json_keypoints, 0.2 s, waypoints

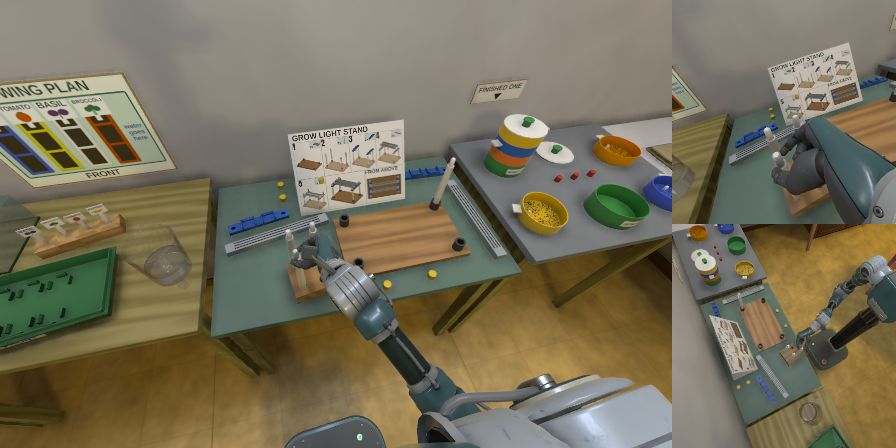R 493 -27 216, 41 65 -64, 84 -54 -1, 10, tips 15 30 124, 15 65 125, 6 43 74, -10 41 66, -21 39 60. Base. Head -15 52. Camera 124 -22 797, 59 -16 -79, -26 -97 0
{"arm": {"points": [444.7, -104.6, 293.3, 480.8, -18.8, 216.1, 506.0, -34.8, 215.9], "thumb": [15.1, 29.5, 124.3], "index": [15.3, 65.3, 125.1], "middle": [6.4, 43.5, 73.7], "ring": [-9.9, 40.6, 65.7], "little": [-21.1, 39.5, 59.5]}, "base": [0.0, 0.0, 0.000], "head": [-0.261, 0.908]}

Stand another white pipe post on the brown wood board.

{"arm": {"points": [445.2, -103.2, 292.2, 482.4, -18.1, 215.0, 505.5, -32.9, 214.8], "thumb": [15.1, 27.5, 124.3], "index": [15.3, 66.3, 125.1], "middle": [6.4, 43.5, 74.7], "ring": [-9.9, 39.6, 65.7], "little": [-21.1, 38.5, 59.5]}}
